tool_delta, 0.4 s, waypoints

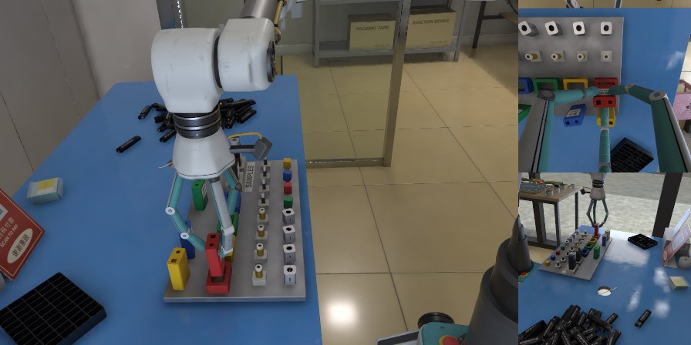R -94 445 496, 0 100 1, -54 0 -84, 23, tips 0 -17 199, 14 6 199, -18 10 200. Base. Camera 538, -3 54 84, 100 6 0

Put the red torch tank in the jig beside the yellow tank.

R503502502499500501485t500502500i497500499m507496498 B500500500
